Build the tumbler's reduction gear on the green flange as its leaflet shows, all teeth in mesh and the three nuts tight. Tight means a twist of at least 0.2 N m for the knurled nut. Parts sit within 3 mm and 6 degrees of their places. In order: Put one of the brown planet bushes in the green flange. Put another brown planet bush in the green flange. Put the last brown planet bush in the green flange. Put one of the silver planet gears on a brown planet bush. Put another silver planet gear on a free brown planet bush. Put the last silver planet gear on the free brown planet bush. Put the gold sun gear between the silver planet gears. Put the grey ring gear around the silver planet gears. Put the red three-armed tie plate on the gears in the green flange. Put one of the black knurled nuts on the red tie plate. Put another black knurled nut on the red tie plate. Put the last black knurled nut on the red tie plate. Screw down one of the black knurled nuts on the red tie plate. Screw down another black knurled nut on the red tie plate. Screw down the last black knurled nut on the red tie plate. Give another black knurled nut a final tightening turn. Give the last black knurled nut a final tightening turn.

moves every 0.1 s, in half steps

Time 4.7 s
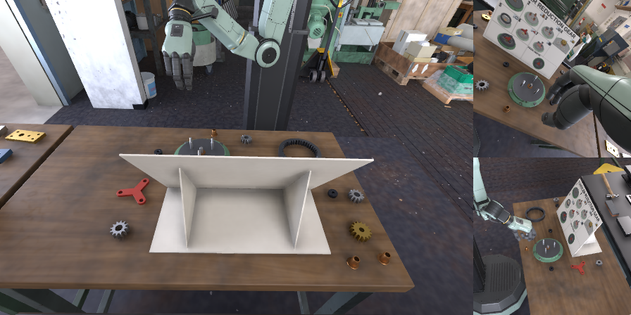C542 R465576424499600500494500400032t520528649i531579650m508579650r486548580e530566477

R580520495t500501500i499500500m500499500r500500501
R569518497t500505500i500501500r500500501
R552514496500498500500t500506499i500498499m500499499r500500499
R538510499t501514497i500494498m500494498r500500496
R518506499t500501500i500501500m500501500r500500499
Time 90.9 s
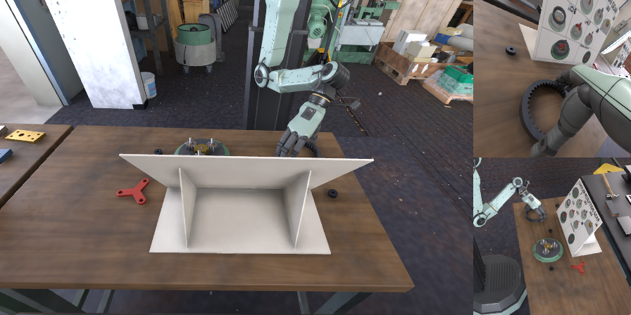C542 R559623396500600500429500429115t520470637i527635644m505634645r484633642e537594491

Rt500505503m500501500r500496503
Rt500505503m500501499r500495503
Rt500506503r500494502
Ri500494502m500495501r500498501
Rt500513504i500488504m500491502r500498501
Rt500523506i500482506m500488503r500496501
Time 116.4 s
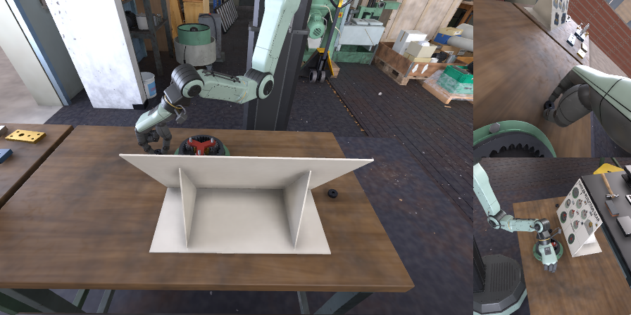C542 R438621392500600500400500494008t519537648i521576650m508552582r486549573e523591459

R502460501m500500496r500501497
R506442502
R513430501m500501497r500501497
R535432504
R559442505
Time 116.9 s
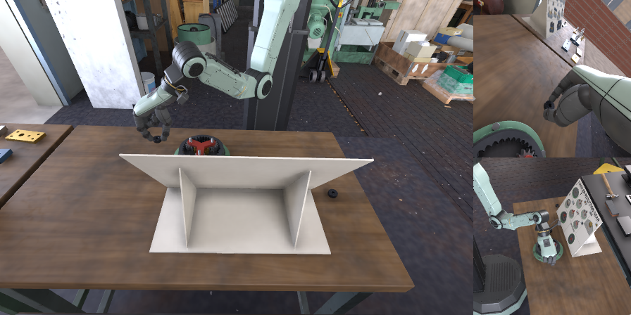C542 R442606392500600499400500494009t519537648i521576650m508553577r486550568e522590456

R575464508m500501499r500501499
R580486510
R575498508
R562504507
R545510506
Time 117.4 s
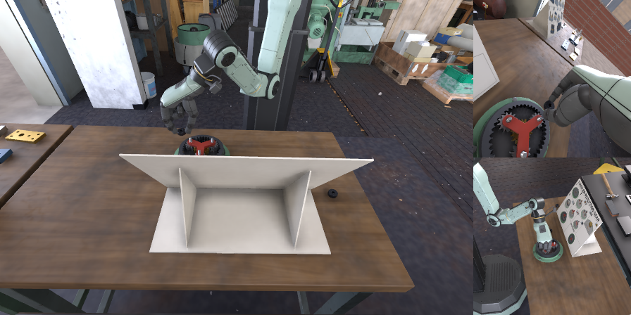C542 R462601394499600499400499494009t519537648i521576650m508554576r486551568e530592461

R532514503
R517510501
R506502501
R500500500501500498500
hold
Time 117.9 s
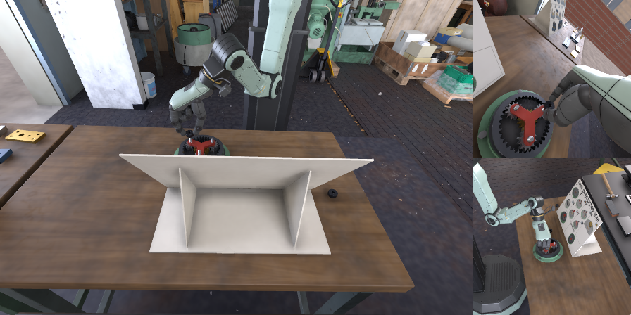C542 R466603395500600500400500494009t519537648i521576650m508554576r486551568e532593463

hold
R502502501
R502508501
R502512501
R500512500
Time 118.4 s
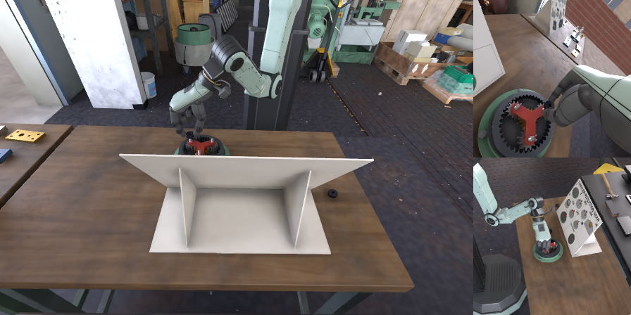C542 R466605395500600500400500494009t519537648i521576650m508554576r486551568e533593464

R500514500
R499516502
R499510502
hold
hold
R500504500t501511497i502490497
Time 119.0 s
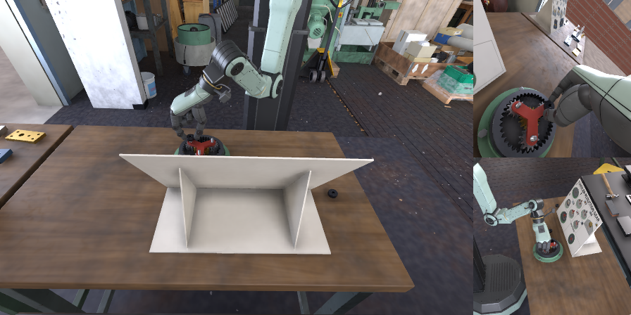C542 R466607395500600500400500494009t520537648i521576650m508554576r486551568e533593465

Rt500504499i500497499
Rt500499500i500501500
R500500500
R503486499500498500500t500499500i500501500
R512470497t500499500
R538470488500496500500t500497500i499502500
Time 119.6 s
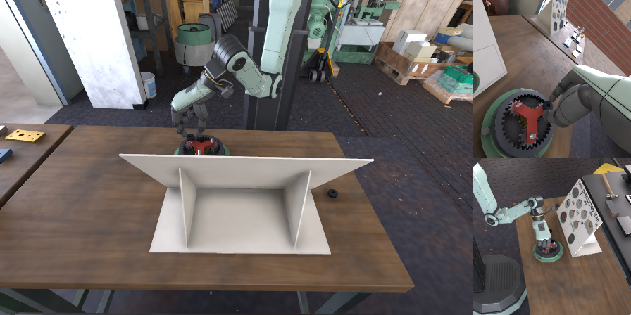C542 R469603394500600500400500493012t520535649i521578650m508554576r486551568e533593464

R564484477500492500500t500494500i499505500m500499503r500499503
R580496471500490500500m500497505r500497507
R587506470501490498500m500499509r500497508
R590514469501488498500i500502500r500498508
R587518470501488498500m500500505r500500505
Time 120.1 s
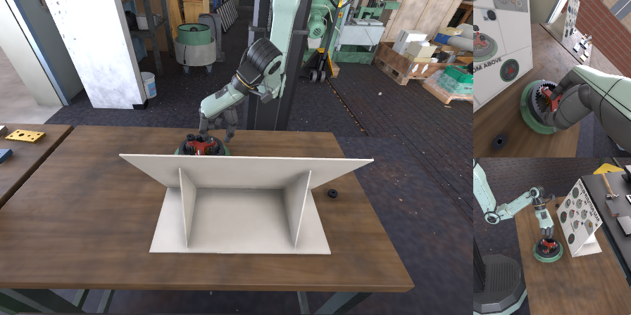C542 R491604386500600500401500483020t520529648i520584650m508552585r487548577e538594465

R582522470501490498500m500499504r500500504
R579526473501490498500m500500503
R569526477501492498500m500500503
R556520481499492497500m500501502
R542516483499494497500
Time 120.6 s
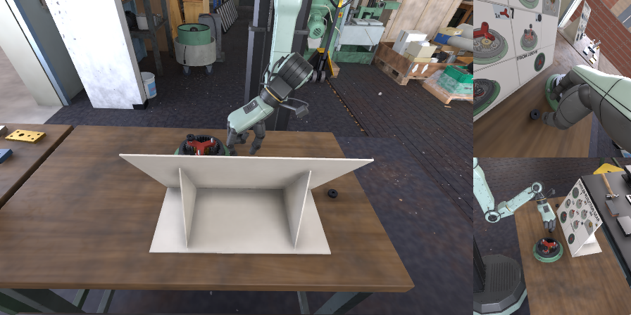C542 R510610380500600500403500475020t520529649i520584650m508552589r486548580e542594466

R531512487499496497500
R516506494
R505502498
hold
hold
R499514502
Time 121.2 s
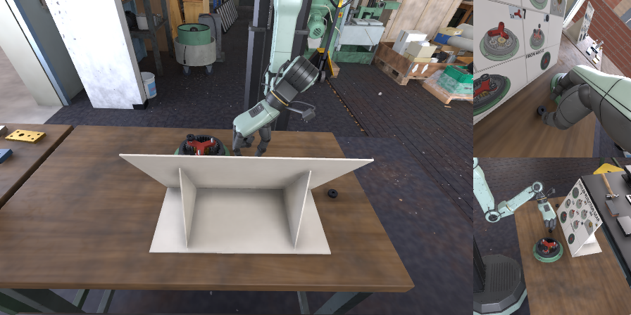C542 R514611378501600500403501474020t520529649i520584650m508552589r486548580e542594466

R499528502
R499534502
R499534502499500502500
R499530502
R500520500
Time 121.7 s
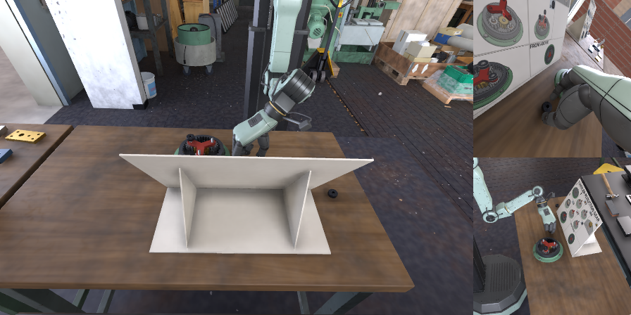C542 R513620379500600500403500474020t520529649i520584650m508552589r486548580e542594470

R500510500
R500504500
hold
hold
R500502500t500501500i500499500
R500504500t500504500i500496500
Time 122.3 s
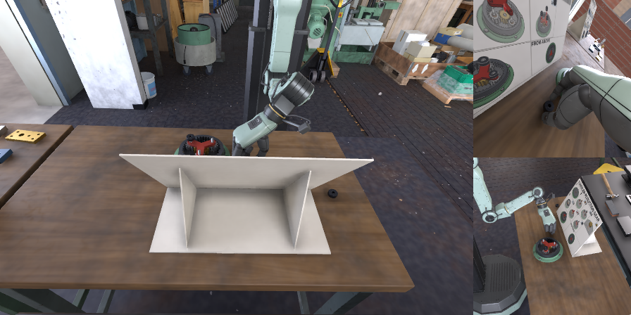C542 R513621379500600500403500474020t520529649i520584650m508552589r486548580e542594471

hold
Rt500504500i500496500
Rt500504500i501496500
Ri501496500
Rt500504500i501496500
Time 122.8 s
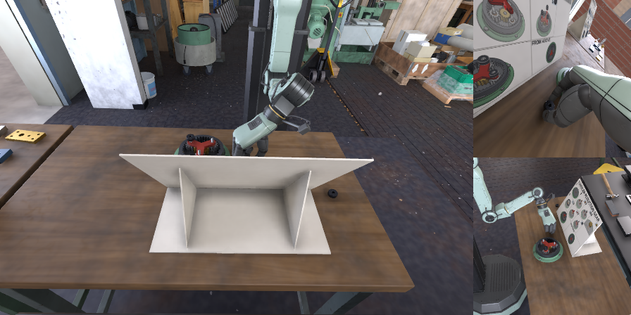C542 R513622379500600500403500474012t520535649i521578650m508552589r486548580e542594471

Rt500499500i500496500
Rt500504499i500496499r500500499
Rt501510497i501490497m500500497r500500497
Rt501516496i502487496m500499496r500500496
hold
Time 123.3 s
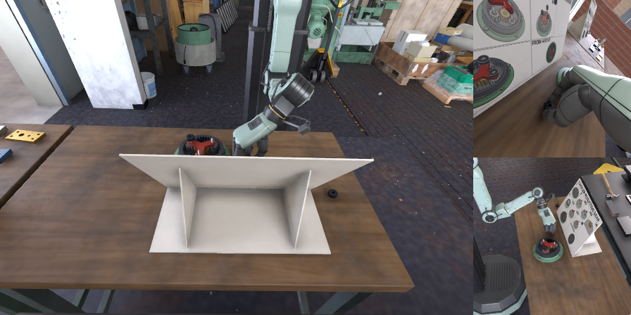C542 R513622379500600500403500474008t520536648i521576650m508552586r487548576e542595471

Rt501515496i502487496m500500496r500500496
Ri502486496m500500496
R500498500m500500496r500500497
R500480500m500500496r500501497
R497458501
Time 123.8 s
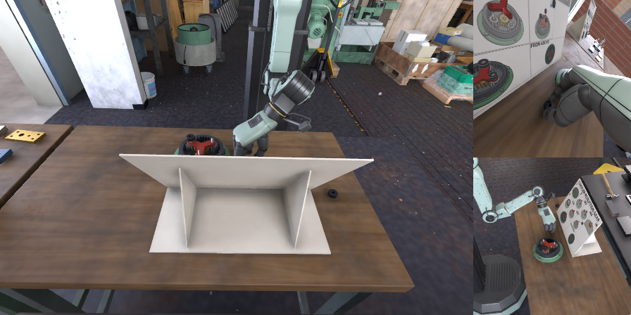C542 R513618379500600500403500474008t520537648i521576650m509552581r486549572e542594471

R486442507m500500496r500501497
R470432513
R451436527m500501497r500501497
R434446537
R425464542
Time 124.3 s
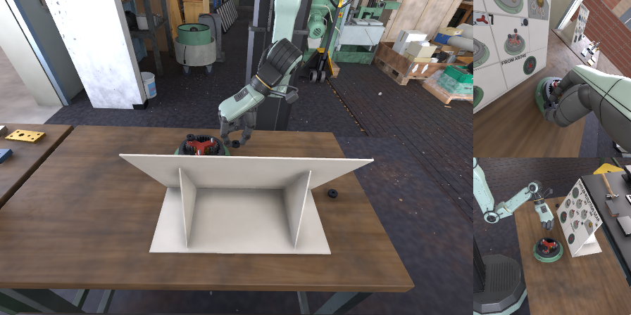C542 R501602385500600499403500474009t520537648i521576650m509553576r486550568e541594467

R423482543m500501499r500502499
R429494539
R441502531
R457508523
R471512516
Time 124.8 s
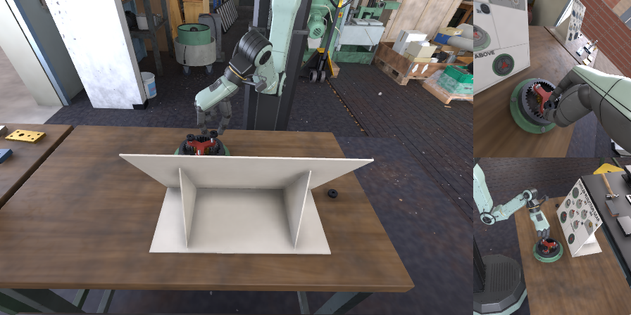C542 R485602394501600500404501474009t520537648i521576650m509554576r486552567e539594471

R486510507
R497504503
hold
hold
R503504499
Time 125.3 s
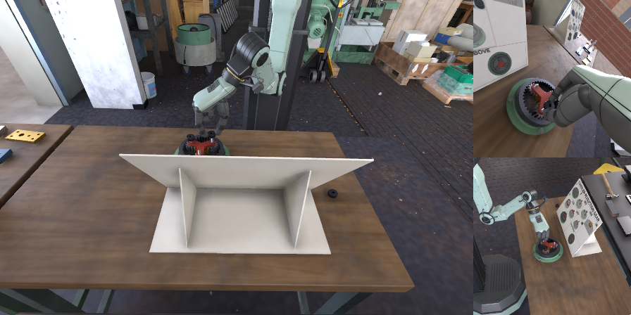C542 R484603395500600500403500474009t520537648i521576650m509554576r486552567e539595472

R502508501
R502510501
R502512501
R500514500
R500514500
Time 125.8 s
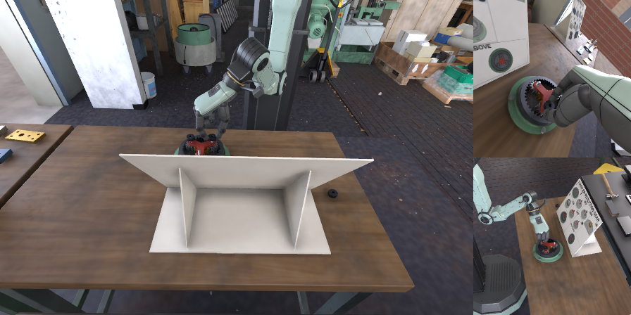C542 R484606395500600500403500474009t520537648i521576650m509554576r486552567e540595474

R500510500
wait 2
R500504500t501507498i501493498
Rt500499500i500499500
Ri500501500
R501498498
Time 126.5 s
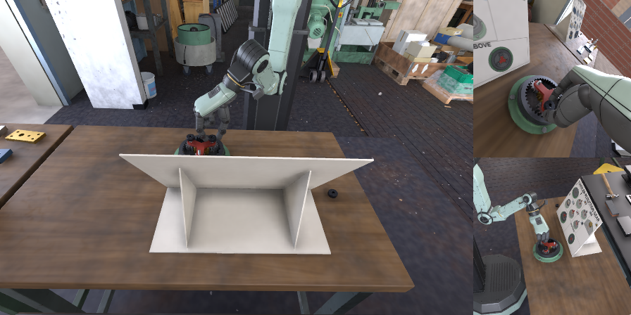C542 R484607395500600500403500474012t519535648i521577650m509554576r486552567e540595475

R508484497500498500500t500499500i500501500
R518470493500496500500i500501500
R544472479500494500500t500495500i499504500m500500501r500500501
R571482467500492500500t500495500i499505499m500499506r500498505
R586494461501490498500t500495500i499504500m500499507r500499506
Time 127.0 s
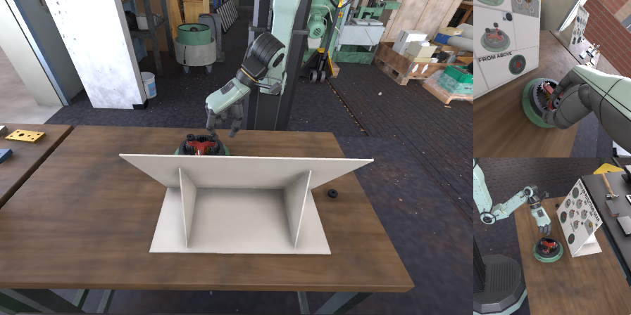C542 R496602390499600500405499469018t519530648i520582650m509553579r487551570e540595472

R592500459501488498500m499500507r500499506
R594500458501486498500m499500507r500499506
R595500456501488498500m500500503r500499505
R595500456501488498500m500500503r500498505
R595500456501488498500m500500503
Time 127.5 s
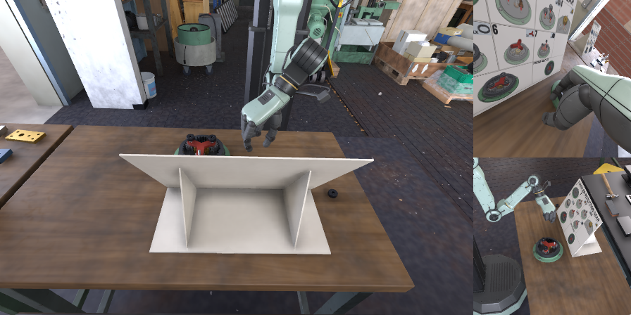C542 R522602378499600500409499458020t519529648i520584650m508552586r487549579e543594466

R595500456501488498500
R595502456499486497500m500500503
R592502457499488497500
R592500457499488497500
R595500456501486498500
